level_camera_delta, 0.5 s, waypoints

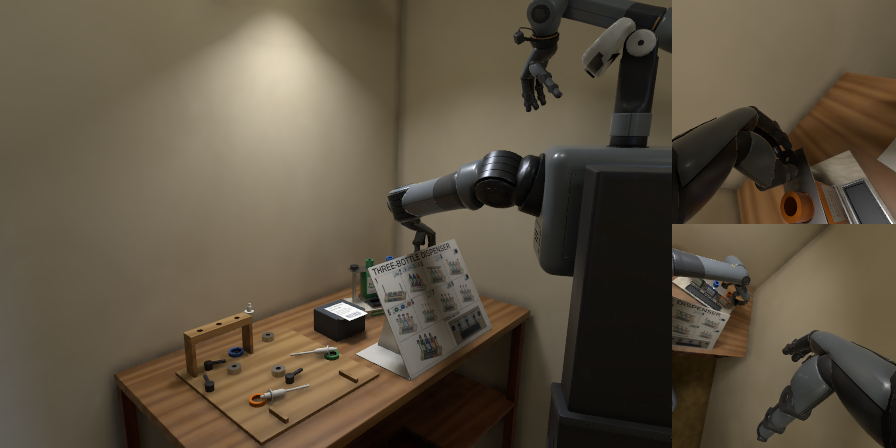R 540 -38 1250, 36 92 -18, -11 23 97, 96, tips 17 -13 122, 29 106 123, 6 107 125, -18 107 121. L 311 483 1600, -1 100 0, -86 0 -51, 20, tips 16 -27 123, 25 -64 125, 6 -63 124, -14 -42 57. Base. Camera 653, 0 23 97, 100 1 0

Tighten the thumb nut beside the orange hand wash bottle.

R500500501t500500500i500500500m500500500r500500500 L499503501500472501508t500504500i500495500m500496500r500501501
